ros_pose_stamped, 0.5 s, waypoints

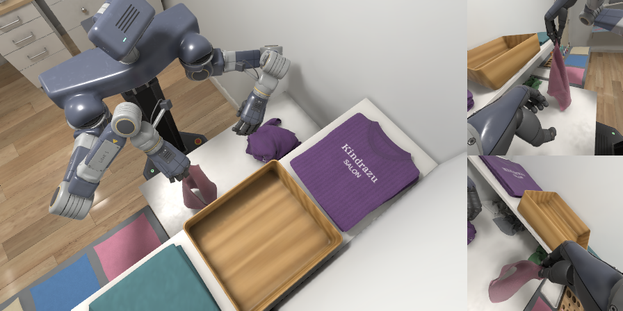R 416 -61 472, 0 0 -100, 95 31 0, 0, tips 16 44 125, 22 56 127, 4 49 127, -12 47 122, -28 49 109. L 354 194 401, -30 -29 -91, -70 71 0, 45, tips 15 -17 124, 21 -76 125, 4 -77 125, -13 -77 122, -28 -79 109. Base. Camera 738 -99 1286, -30 22 -93, 59 81 0
right_pose: {position: {x: 0.4159, y: -0.0611, z: 0.4723}, orientation: {x: 0.588, y: 0.809, z: 0.001, w: 0.001}}
right_gripper: {position: 0.0000}
right_thumb: {thumb_x: 0.0161, thumb_y: 0.0443, thumb_z: 0.1252}
right_index: {index_x: 0.0222, index_y: 0.0557, index_z: 0.1272}
right_middle: {middle_x: 0.0039, middle_y: 0.0494, middle_z: 0.1266}
right_ring: {ring_x: -0.0123, ring_y: 0.0468, ring_z: 0.1218}
right_little: {little_x: -0.0281, little_y: 0.0493, little_z: 0.1094}
left_pose: {position: {x: 0.3545, y: 0.1941, z: 0.4007}, orientation: {x: 0.369, y: -0.904, z: 0.079, w: 0.199}}
left_gripper: {position: 0.0448}
left_thumb: {thumb_x: 0.0146, thumb_y: -0.0169, thumb_z: 0.1243}
left_index: {index_x: 0.0211, index_y: -0.0764, index_z: 0.1251}
left_middle: {middle_x: 0.0043, middle_y: -0.0771, middle_z: 0.1253}
left_ring: {ring_x: -0.0127, ring_y: -0.0770, ring_z: 0.1216}
left_little: {little_x: -0.0278, little_y: -0.0792, little_z: 0.1094}
base: {forward: 0.0000, left: 0.0000, turn_left: 0.000}

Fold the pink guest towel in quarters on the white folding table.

right_pose: {position: {x: 0.4159, y: -0.0614, z: 0.4723}, orientation: {x: 0.588, y: 0.809, z: 0.001, w: 0.001}}
right_gripper: {position: 0.0004}
right_thumb: {thumb_x: 0.0216, thumb_y: 0.0919, thumb_z: 0.0958}
right_index: {index_x: 0.0181, index_y: 0.0234, index_z: 0.1108}
right_middle: {middle_x: 0.0052, middle_y: 0.0342, middle_z: 0.1179}
right_little: {little_x: -0.0280, little_y: 0.0492, little_z: 0.1094}
left_pose: {position: {x: 0.3544, y: 0.1941, z: 0.4008}, orientation: {x: 0.369, y: -0.904, z: 0.078, w: 0.199}}
left_gripper: {position: 0.0450}
left_thumb: {thumb_x: 0.0147, thumb_y: -0.0168, thumb_z: 0.1243}
left_index: {index_x: 0.0211, index_y: -0.0768, index_z: 0.1250}
left_middle: {middle_x: 0.0044, middle_y: -0.0772, middle_z: 0.1253}
left_ring: {ring_x: -0.0127, ring_y: -0.0771, ring_z: 0.1216}
left_little: {little_x: -0.0278, little_y: -0.0794, little_z: 0.1094}
